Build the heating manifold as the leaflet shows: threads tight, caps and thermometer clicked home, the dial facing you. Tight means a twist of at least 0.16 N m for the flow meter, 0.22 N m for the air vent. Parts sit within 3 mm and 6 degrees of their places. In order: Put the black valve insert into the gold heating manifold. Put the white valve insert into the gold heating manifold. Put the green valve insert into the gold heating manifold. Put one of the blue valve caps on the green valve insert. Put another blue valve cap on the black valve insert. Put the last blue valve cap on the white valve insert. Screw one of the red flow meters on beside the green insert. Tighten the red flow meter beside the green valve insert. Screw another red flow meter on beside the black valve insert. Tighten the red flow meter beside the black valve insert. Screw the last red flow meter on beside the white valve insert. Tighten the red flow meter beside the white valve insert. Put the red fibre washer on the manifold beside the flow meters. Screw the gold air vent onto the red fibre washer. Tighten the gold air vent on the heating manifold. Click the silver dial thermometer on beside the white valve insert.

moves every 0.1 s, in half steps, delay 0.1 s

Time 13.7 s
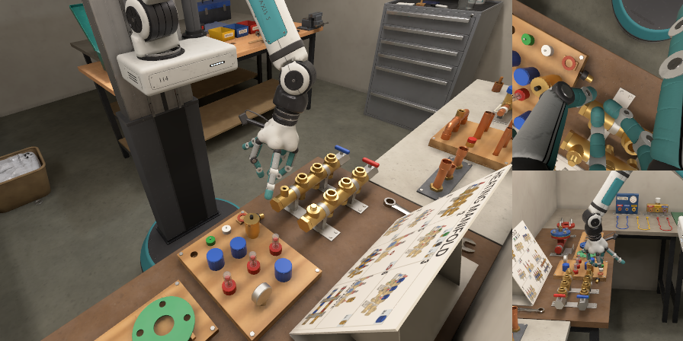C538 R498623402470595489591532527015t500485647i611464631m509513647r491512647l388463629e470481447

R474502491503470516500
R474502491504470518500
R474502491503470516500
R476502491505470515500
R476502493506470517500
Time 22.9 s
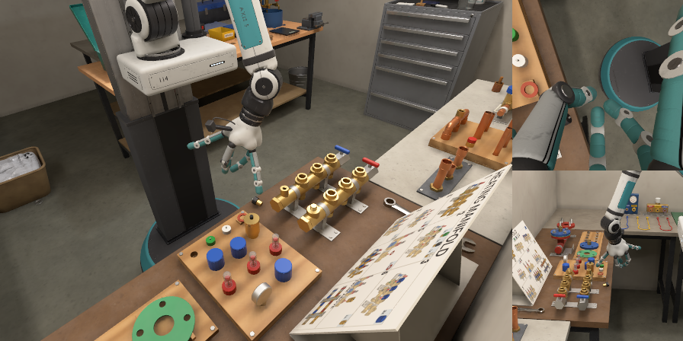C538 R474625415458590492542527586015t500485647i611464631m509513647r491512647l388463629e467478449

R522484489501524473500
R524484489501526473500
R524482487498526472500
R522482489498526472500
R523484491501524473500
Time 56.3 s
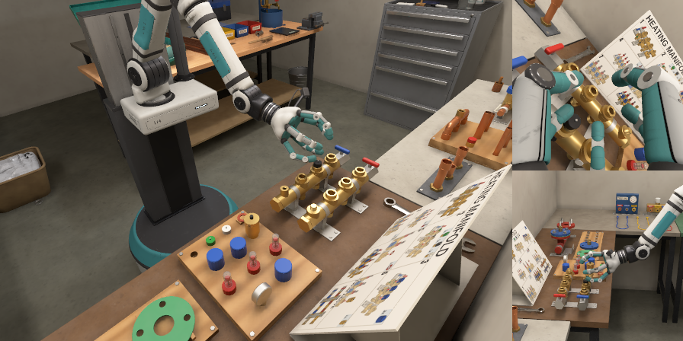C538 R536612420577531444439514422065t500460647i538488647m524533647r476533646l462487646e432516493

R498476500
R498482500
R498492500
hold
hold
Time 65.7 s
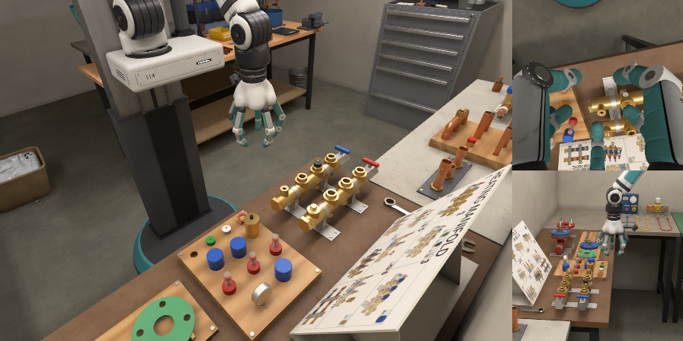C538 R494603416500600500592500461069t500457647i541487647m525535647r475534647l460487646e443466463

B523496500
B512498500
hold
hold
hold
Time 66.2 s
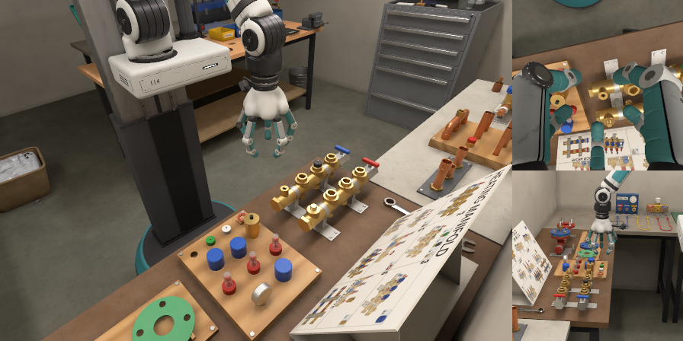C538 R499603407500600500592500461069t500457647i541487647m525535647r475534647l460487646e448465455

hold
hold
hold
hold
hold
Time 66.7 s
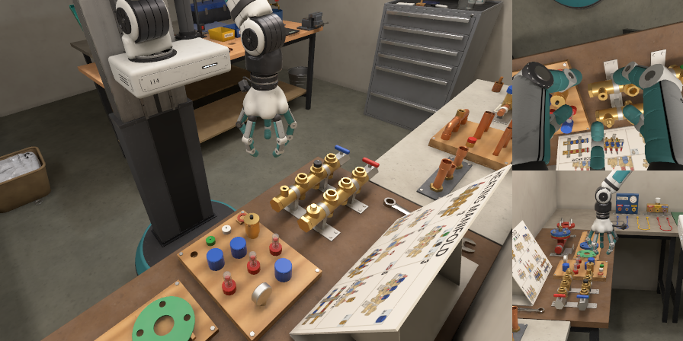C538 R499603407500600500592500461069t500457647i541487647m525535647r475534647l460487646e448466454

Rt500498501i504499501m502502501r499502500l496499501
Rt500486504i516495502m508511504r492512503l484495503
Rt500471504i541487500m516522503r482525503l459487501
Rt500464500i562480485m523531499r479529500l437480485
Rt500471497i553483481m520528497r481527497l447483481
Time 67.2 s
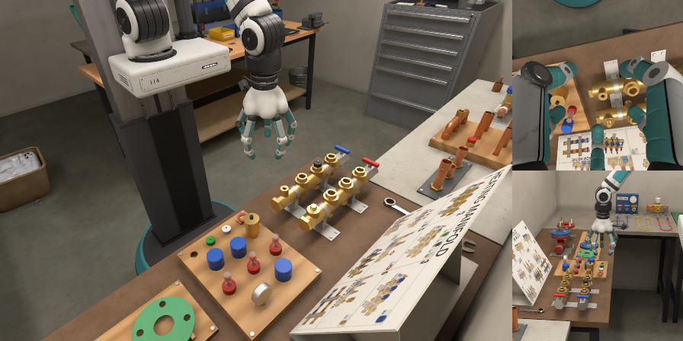C538 R499603407500600500592500461097t500442651i558481650m533545650r467546650l442481650e448465454

Rt500481496m513518496r488517496
Rt500489497i513496490l488496491
Ri505498495l495498495
Rt500498500
Rt500501500l497499497
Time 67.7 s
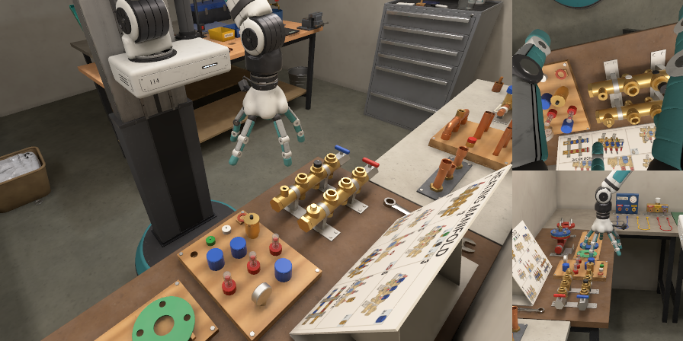C538 R499603407500600500592500461158t500409647i611464630m553573647r448572647l389464631e448465454

R496500499498502498500t500508500m498497500r502497500l497499497
R494500499495504495500t500511500m496494500r504494500
R493502497492508491500t500511500m494492500r505492500
R491502496492512489500t500509500m494492500r506492500
R489504494492512489500t500507500m494492500r506492500
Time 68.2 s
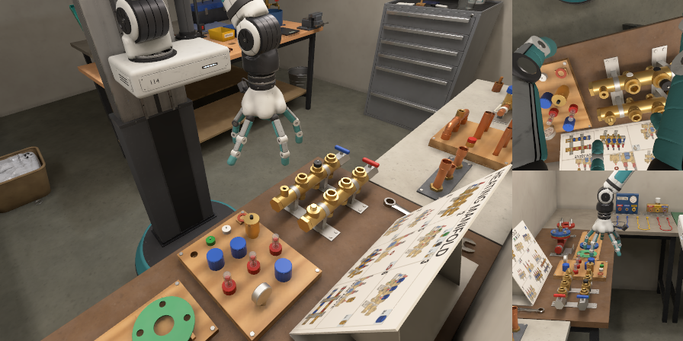C538 R499603407503600497591496458147t500420647i613463629m549567647r452567647l389464631e447465455

R486508491492512489500t500505500m494492500r506492500
R485510489490514490500t500505500m494491500r506491500
R485510489489514488500t500505500m493491500r506491500
R483510487491514487500t500506500m493491500r507491500
R481512486492514489500t500507500m493491500r507491500
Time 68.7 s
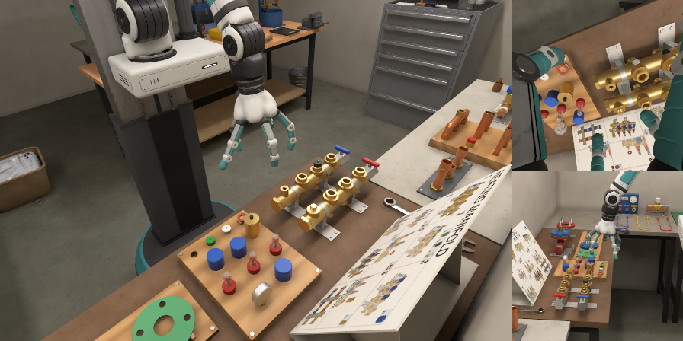C538 R496606404513598487583483448119t500430647i613463629m539554647r461554647l389464631e444463456

R478514484492512489500t500508500m493491500r507491500
R478516484492512491500t500508500m493491500r507491500
R478516482494514493500t500508500m493490500r507491500
R480514482497514496500t500508500m493490500r507491500
R480514482500512498500t500508500m493490500r507490500
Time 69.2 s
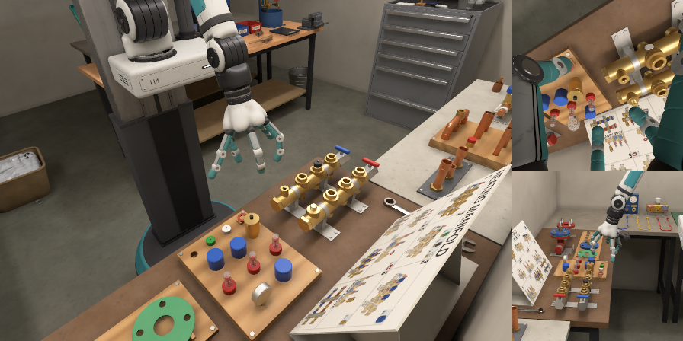C538 R491610399519596479574472439089t500442647i613463629m529540647r471540647l389464631e443464453

R480516482502512498500t500509500m493490500r507490500
R478516482502514498500t500510500m493491500r507490500
R478514482502514498500t500511500m493491500r507490500
R480514482500512498500t500511500
R479516480500512500500t500511499m497495499r504495499
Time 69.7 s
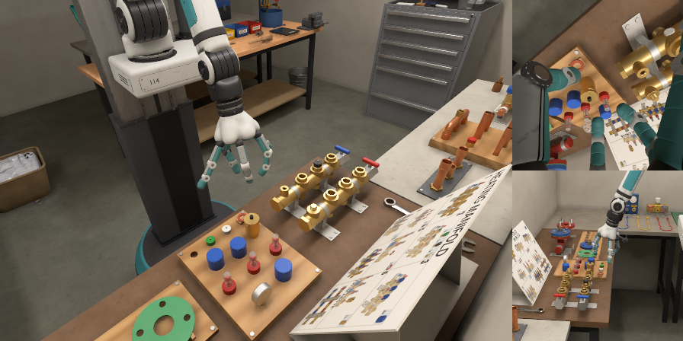C538 R487615394518596477565471430056t500456647i613463629m519526647r481526647l389464631e444467448

R478516482502514500500t500511499m497496499r503496499
R478516482502514498500t500511500m498497500
R480514482502514498500t500501499i500500501m499498499r502498499l498500498
R480514482502512498500t500504498i498501502m496495498r503495498l500501500
R480516482500512498500t500502500i500500501m500499500r500500501l498499498
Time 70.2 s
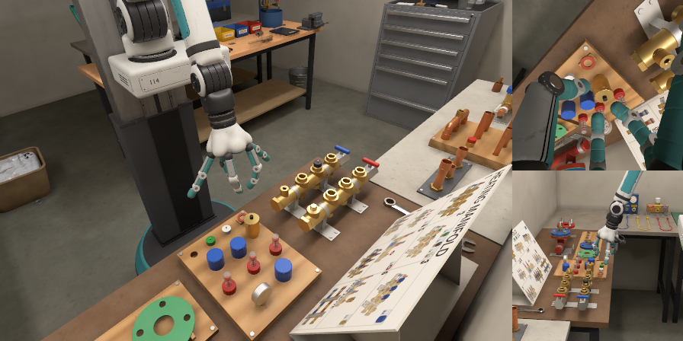C538 R482620389516596476556471422036t500472646i613463629m514520646r486520646l389464631e444470443

R478516482500514498500r499501501
R480516482502514500500t500502501
R479514480507514503500t500501499m499499499r501499499
R479514480511512504500t500505498i496501504m497496498r503495498l501501501
R480514482511512504500t500501500i501500500m500501500r499500500l499500499
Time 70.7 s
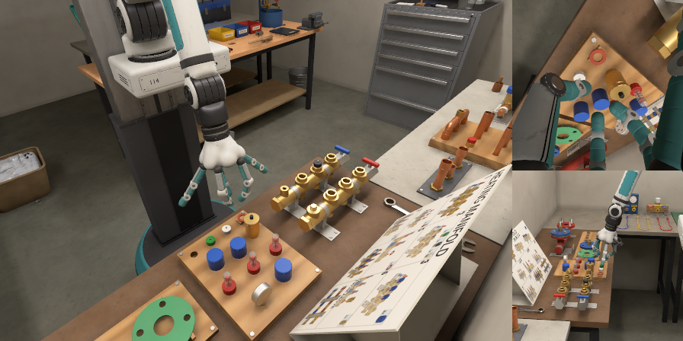C538 R477624383514596477545473415032t500474646i613463629m514519646r486519646l388463630e444473437

R482514483511514504500t500500501i501500499r499502501
R485512485513514505500l497499497
R487512488513514505500m501501501
R490512490513512505500l497499497
R493512493513512505500i503499497
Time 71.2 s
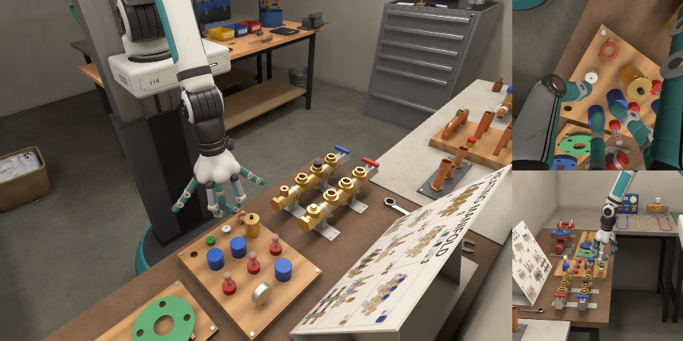C538 R473628379507599487535486407032t500475646i611464631m514519646r486520647l389464631e444478431

R495510495511514506500
R496508499511512506500
R498506500511510504500
R498504500507506503500
R500500500502502502500
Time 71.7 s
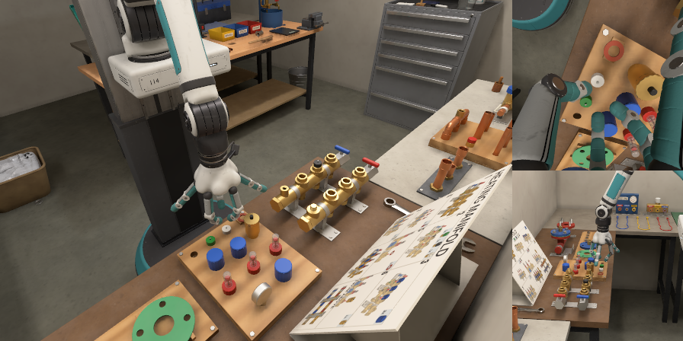C538 R471632378501600499524498403032t500475646i612464630m514520647r486520647l389464631e446482427

hold
hold
hold
R498516502
R498538502
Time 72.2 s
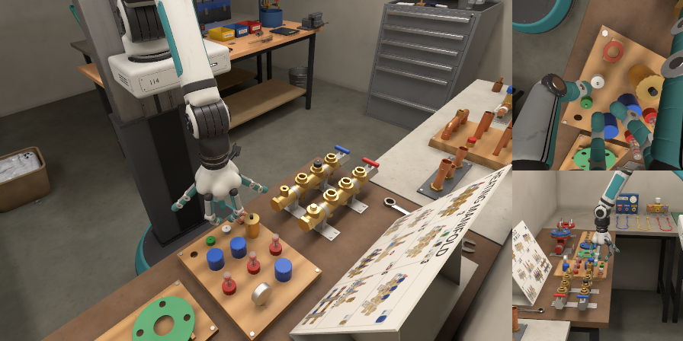C538 R472632378500600500523500403032t500475646i612464630m514520647r486520647l389464631e446483426

R500552502
R500556500t500501500i501499499m499499500r501498500l498499498
R498544500t500504500m497496500r503496500
R496526501r503496500
R498510502t500504500i501500499m497496500r503495500l499500499
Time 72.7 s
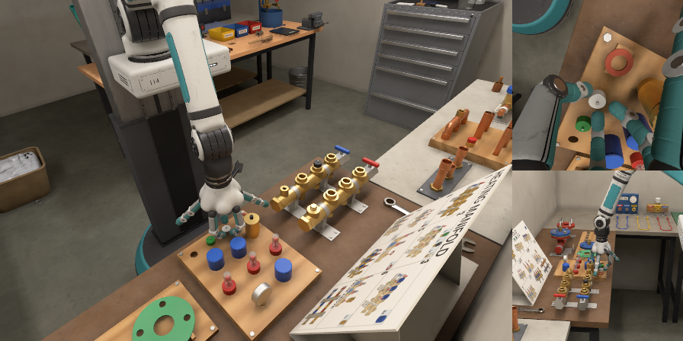C538 R472645378500600500523500403028t500478646i612463630m513518647r488518647l388463630e449492420

R498502502t500504500m497496500r503496500
Rt500504500r502497500
Rt500501500m500499500r501499500
R498498502t500509495i500501500m495493495r506492495l501500500
R498484502t500517489i497501503m490487490r510486490l503501503
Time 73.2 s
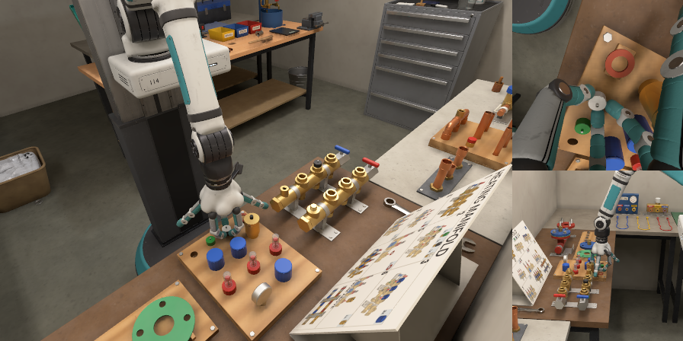C538 R472646378500600499523499403020t500481647i611464631m510514647r490514647l389464631e450493420

R498464500t500519488i494502505m489486489r511485489l506502505
R498442500t500517490i494502505m491487491r510486490l506502504
R500428502t500518489i494502505m490486490r511485489l506502504
R517426513t500519488i494502504m490485490r511484488l506502504
R537432523i496501503l506502504
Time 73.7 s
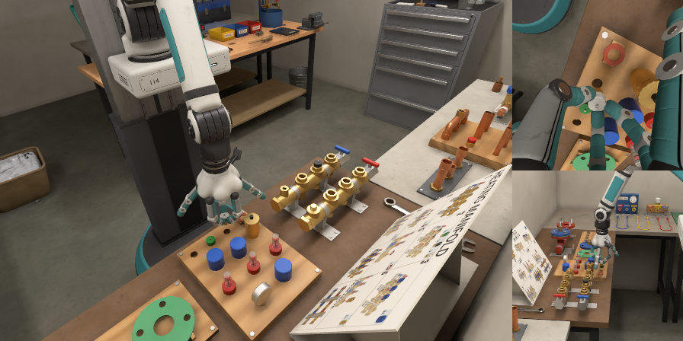C538 R472633378500600499523499403016t500483645i603467638m509513646r491513646l398467638e447485425

R561448537l507502504
R577464545l507502504
R584474550l506502503
R586478550l506502503
R584480552502500500500
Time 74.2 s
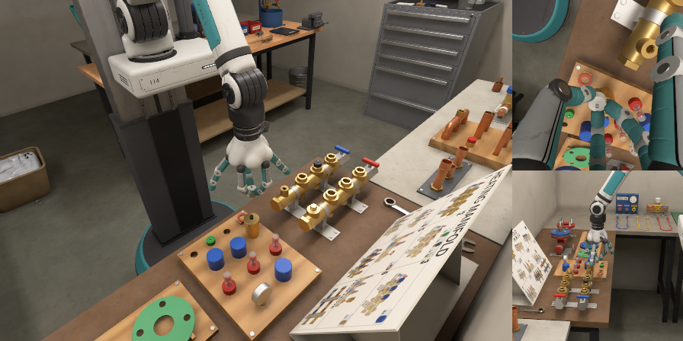C538 R491622390500600499523499403016t500483645i600468640m509513646r491513646l408470643e452477437

R584480550
R584480550
R582480551
R575486546
R561494538
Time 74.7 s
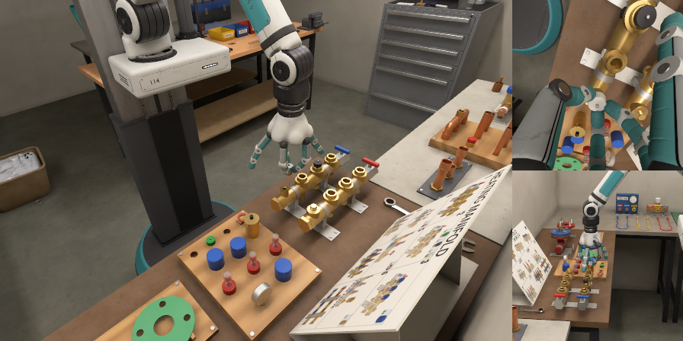C538 R515617404499600500523500403016t500483645i600468640m509513646r491513646l411471645e462477446

R537510523
R516522509
R503518504
hold
hold
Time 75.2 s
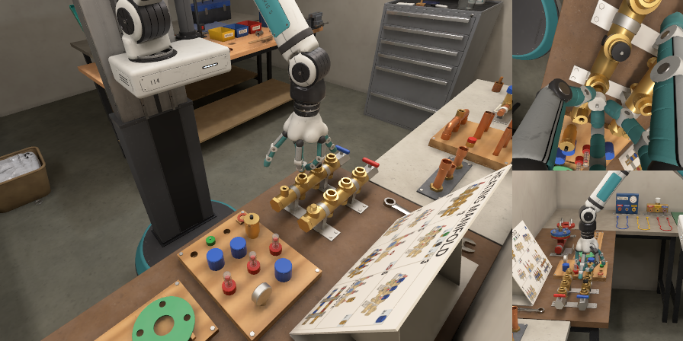C538 R523620408500600500523500403016t500483645i600468640m509513646r491513646l411471645e467481447

hold
R497508496
R497520495
R497524496
R498522498
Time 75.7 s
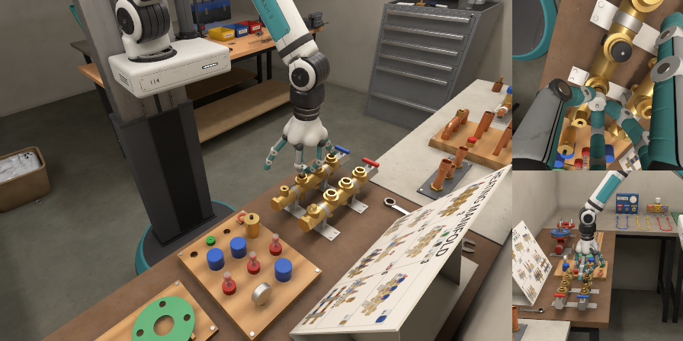C538 R523623408500600500523500403016t500483645i600468640m509513646r491513646l411471645e468482446

R496518501
R496514501
hold
R498500500m489486490
hold
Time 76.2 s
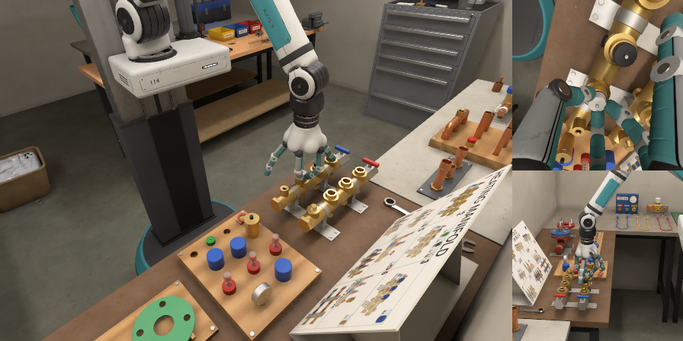C538 R523627407500600500523500403016t500483645i600468640m509513646r491513646l411471645e470485445

hold
Rt500515491m492490493r508488492
Rt500505498m497496498r503496498
Rt500499500m501500500r500501500
hold
Rt500500499m500501499r500500499
Rt500500499m500501499r500500499
Rt500497500m501503500r498502500
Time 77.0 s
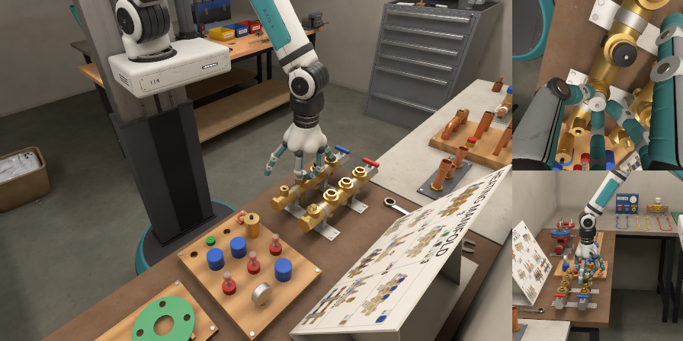C538 R523627407500600500523500403020t500481646i600468640m510514646r490514646l411471645e470485445

Rt500497500m502503500r498503500
hold
Ri506498496m502502500r498503500l489497494
Rt500498501m502502501r498503501l485495491
R496492501i510497492m502502501l482494488
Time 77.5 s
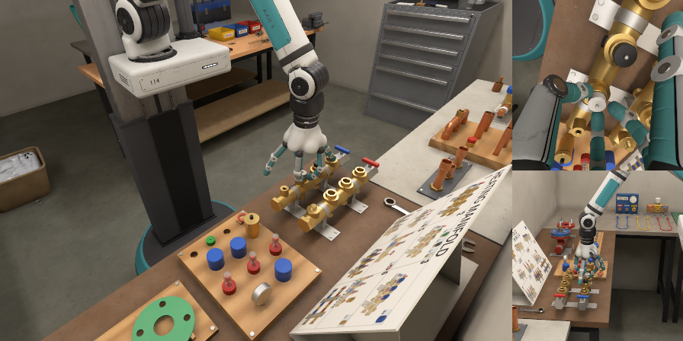C538 R523627407500600500523500403028t500478646i602467639m512518646r487518646l405469642e470485445

R496484501l488496491
R498476500i507498494r499501500l491497493
R496470499500500498500m501501500
R491464498494506493500i503499497l497499497
R484462493489512486500
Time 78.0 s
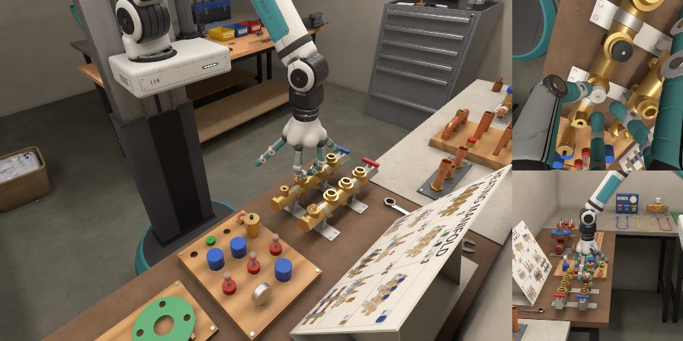C538 R522622407501600500523499403032t500476647i611464631m514519646r486520647l388464630e468482446

R476468491488518480500l499500499
R469476486485524479500i502499497l496499496
R461488481485526477500l496499496
R456500476485526477500i503499497
R452508473485526477500i502499498
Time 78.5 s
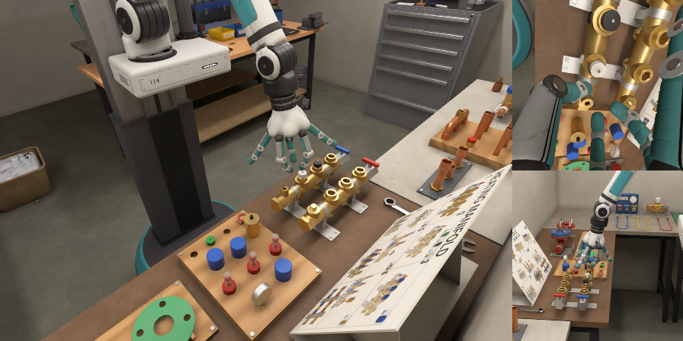C538 R515616403519597485501484401033t500476647i610464632m514520646r486520647l389464631e458473450

R452510475485524477500
R452510475485524477500i504499496
R450510474485524477500
R449512472487524478500
R452512473490524482500
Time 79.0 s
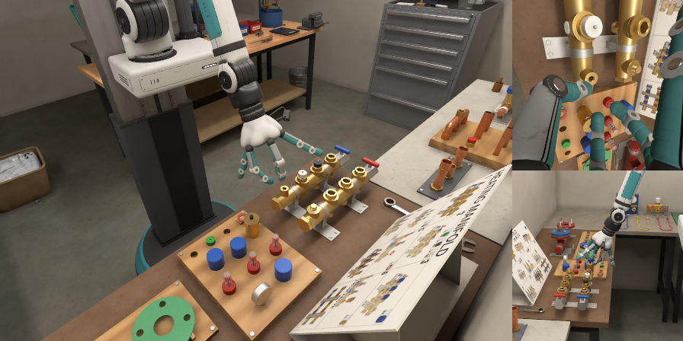C538 R503619395534588466473474407033t500476647i611464631m514520646r486520647l390464632e453471447

R452510473495526487500
R452510473500526492500
R454510473505524493500
R454510473505524495500
R452510473503524495500
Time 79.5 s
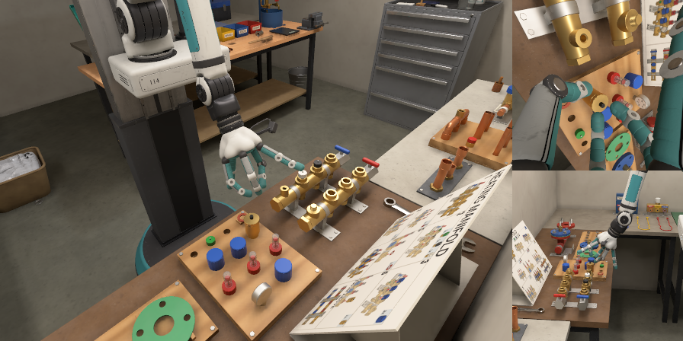C538 R491622387533584457450477416033t500476647i611464631m514520646r486520647l390464632e450473441

R454510473505524495500
R454510473512524500500
R454510473517524505500
R455508470522524506500
R455508470526524507500
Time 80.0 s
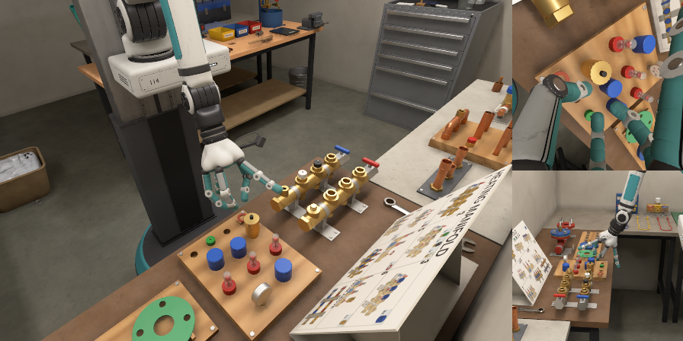C538 R478626380524588460432486428033t500476647i611464631m514520646r486520647l390464632e445475436

R453508471526526509500
R453510471526526509500
R457508472526526507500
R460508474526526507500
R467508480526526509500
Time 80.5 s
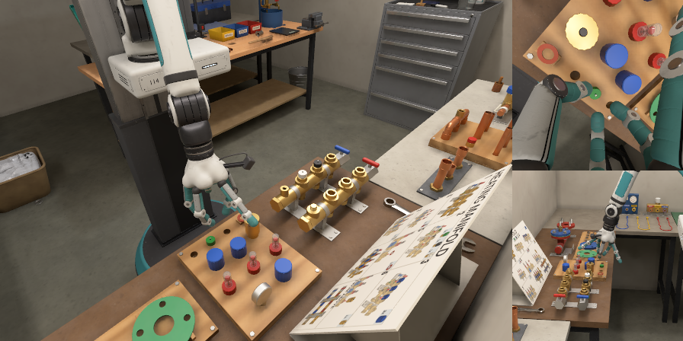C538 R467628372510597479417497445033t500476647i611464631m514520646r486520647l390464632e441477430

R476508484526524509500
R486510491522520508500
R493510495518514507500
R498506498511508504500
hold
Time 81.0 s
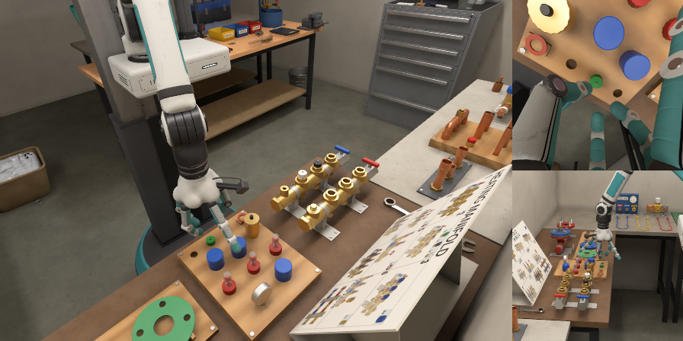C538 R462631369501600499408500461033t500476647i611464631m514520646r486520647l390464632e440484423

hold
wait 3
R500498502
hold
hold
hold
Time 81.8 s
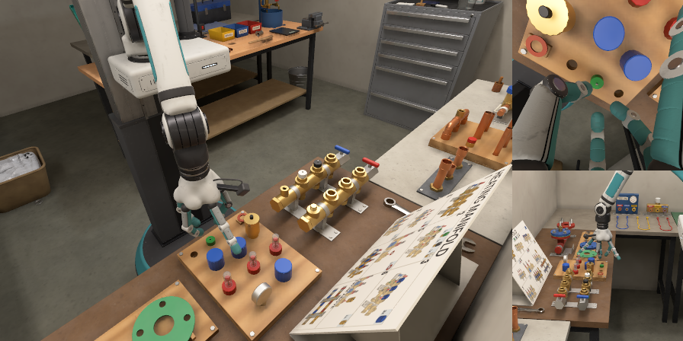C538 R462632369500600500408500461033t500476647i611464631m514520646r486520647l390464632e441484422

R498518502
R498538502
R500554502
R500556502t500502500i502499498m499499500r501499500l497499497
R498544502t500505500m497496500r503496500
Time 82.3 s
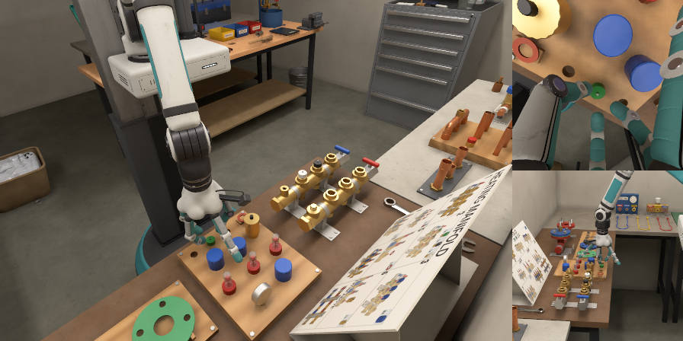C538 R463641370500600500408500461033t500476647i611464631m514520646r486520647l390464632e442489419

R496526503t500505500
R498510500t500505500m497496500r503496500
Rt500505500m497496500r503496500
Rt500501500m500499500r501499500
Rt500509494i499500500m495493495r505493495l499499499
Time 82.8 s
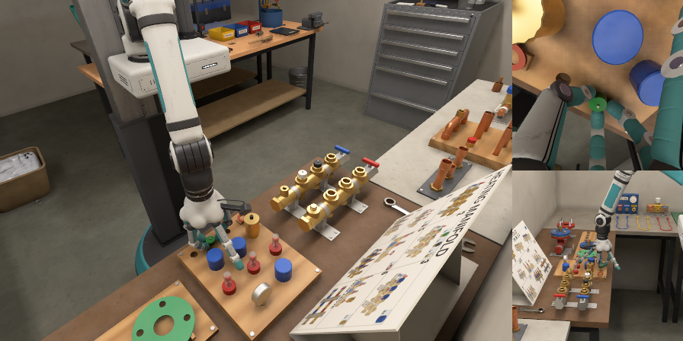C538 R463646370500600500408500461021t500483647i612464630m511515647r489515647l389464631e443494416

R498498502t500517489i497501503m491487491r509487491l502500502
R498482500t500518489i494502505m490487491r510487491l506502505
R498464500t500519488i494502505m489485490r511486490l507503506
R500444502t500521486i494502505m488484488r511484488l506502505
R506434507i494502504l506502505
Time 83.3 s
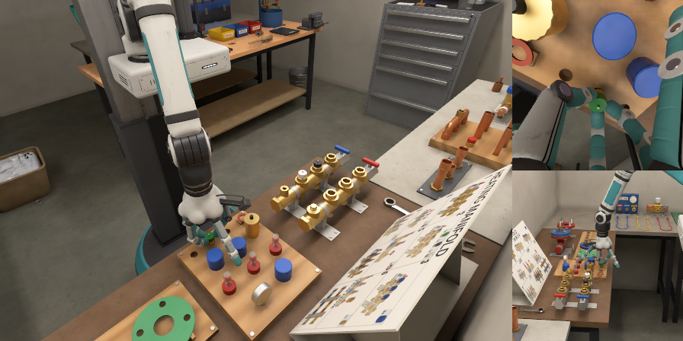C538 R462641370500600500408500461017t500484645i605466636m510514646r490514646l395466636e443492417

R524436519500498502500t500520487i496501503
R548446535500496502500
R567460549500494500500t500521486r512484488
R577470558502492500500m489483488
R580474559502492500500
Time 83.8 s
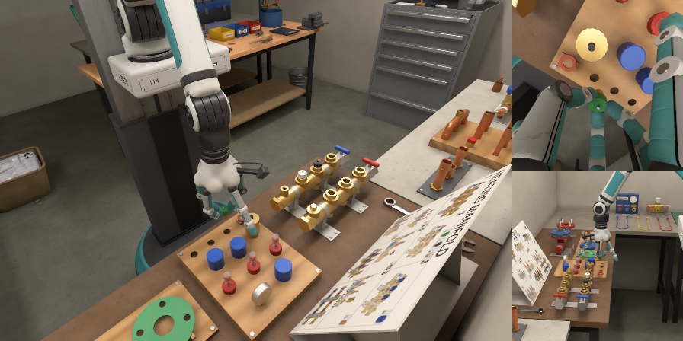C538 R474627378500600500409500458017t500485645i600467640m510514645r490513645l400468640e445481428

R582474559500492500500
R580476561500492500500
R580476559502492498500
R580476559502492498500
R581476557500492498500
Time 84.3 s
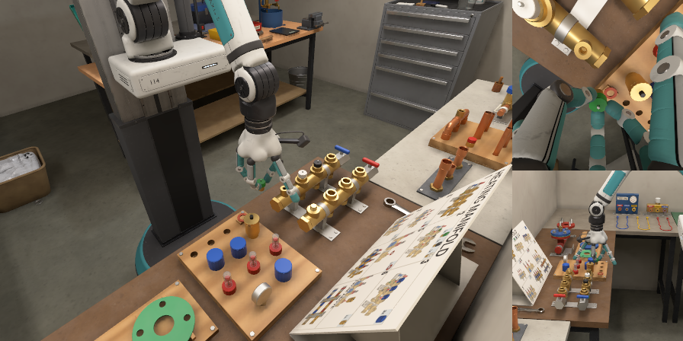C538 R497620395500600500413500451017t500485645i600467640m510514646r490514645l400468640e455477439

R582476559500490500500
R580474559502490500500
R579474557502492500500
R579476557502492498500
R580476559500492498500
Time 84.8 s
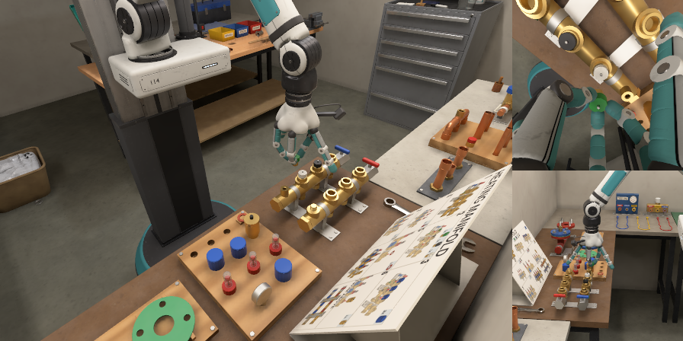C538 R520614411499600500417499444017t500485645i600467640m510514646r490514645l400468640e463476450

R580476559500492498500
R579480557502492500500
R577488556502492500500
R563516546500492498500
R544540534500492498500
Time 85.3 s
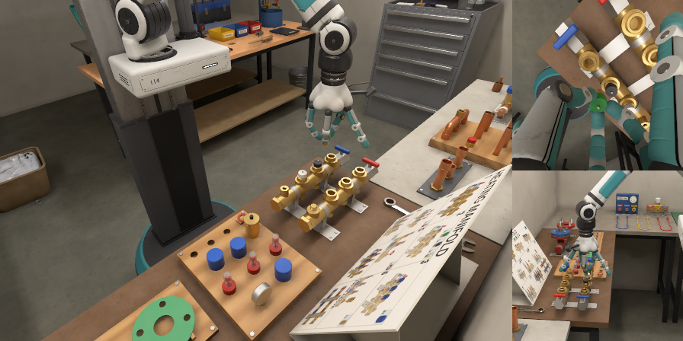C538 R542610427500600500422500437017t500485645i600467640m510514645r490514645l400468640e472479458

R522548518502494500500
R507540505502496498500
R498522500500496498500
hold
hold
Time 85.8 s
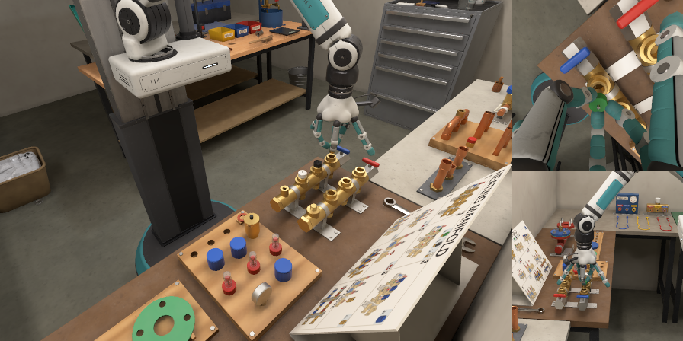C538 R547620430500600500425500434017t500485645i600467640m510514646r490514645l400468640e479486458

hold
hold
hold
R496496499m487483487
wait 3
R498508500
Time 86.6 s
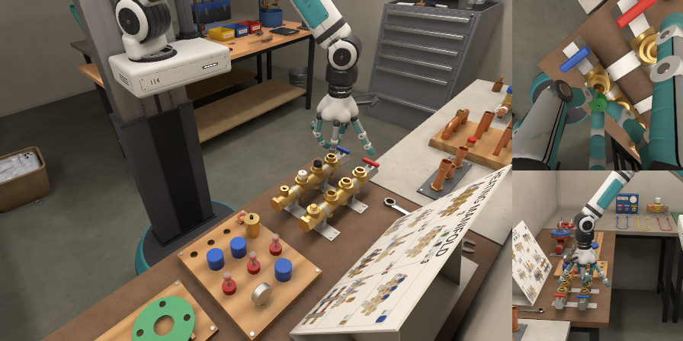C538 R547620430500600500425500434017t500485645i600467640m510514645r490513645l400468640e479486458

R498520498
R498524498
R496522501
R496518501
R498512500
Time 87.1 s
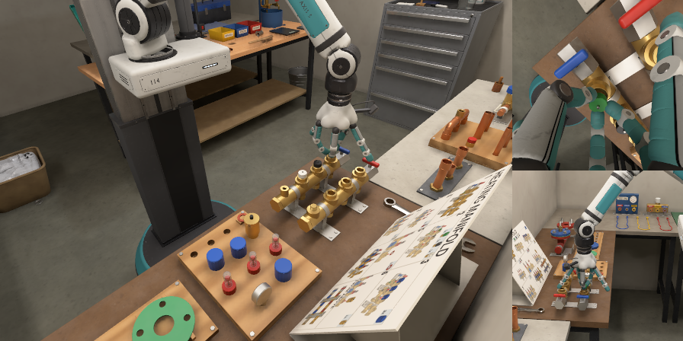C538 R546626430500600500425500434017t500485645i600467640m510514645r490513645l400468640e481489457

R498506500
hold
hold
Rt500516491m491487491r509488492
Rt500506497m497495497r503496497
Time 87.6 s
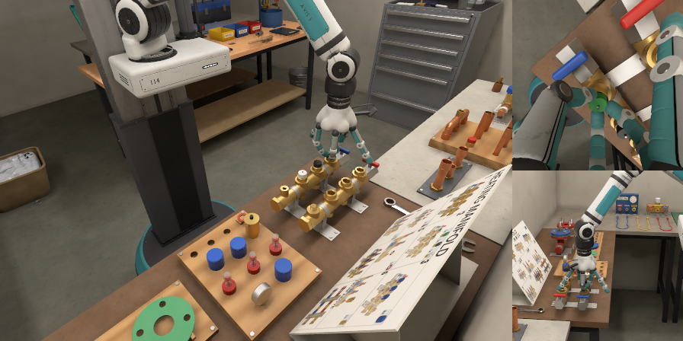C538 R547627430500600500425500434017t500485645i600467640m510514645r490513645l400468640e482490457

Rt500499500m500501500r500501500
hold
Rm500501500r500501500
Rt500500499
Rt500497500m502502500r498502500
Rm502502499
Rt500498500
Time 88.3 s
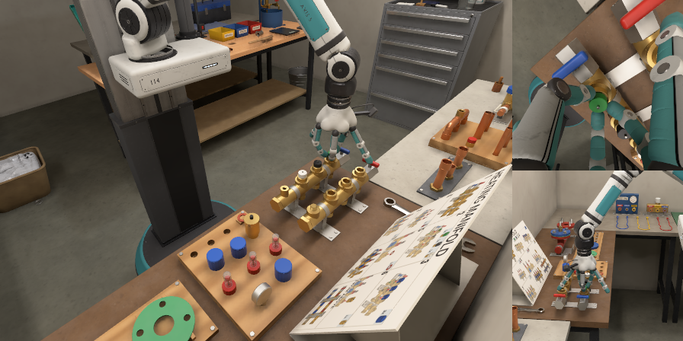C538 R547627430500600500425500434023t500481646i600467640m512517646r488516646l400468640e482490457

Rt500498500i506498495m501501500r499502500l494498495
R496496501t500497500i509497493m501502501r499502500l491497492
R496482501t500493501i507498495m503504502r497505501l490497492
R496466499500502498500t500491501m505507501r495507501l492497493
R491446494496504489500t500492501i505499496m505507501r495507501
